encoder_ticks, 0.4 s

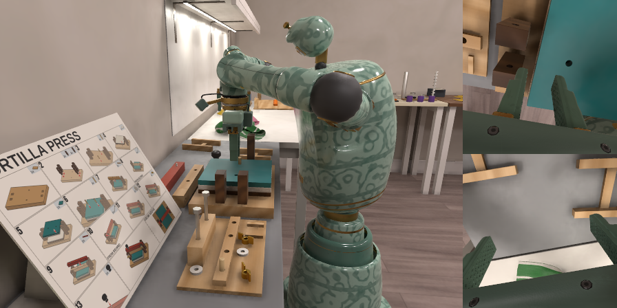R joints 131 66 -93 127 -112 125 117, 394 -279 181, 1 0 -100, 99 -14 1, 110. L joints 132 67 -102 125 -111 115 10, 411 285 148, 0 -2 -100, -16 -99 2, 30. Torso joints 228. Base. Camera 445 1117 397, -3 -96 -29, -100 3 -1
3534,2802,986,3489,773,3470,3374,110,3545,2806,884,3470,789,3362,2165,30,228,0,0,2048

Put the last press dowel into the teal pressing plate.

3534,2801,986,3490,773,3471,3374,110,3601,2942,815,3343,664,3470,1846,30,228,0,0,2048
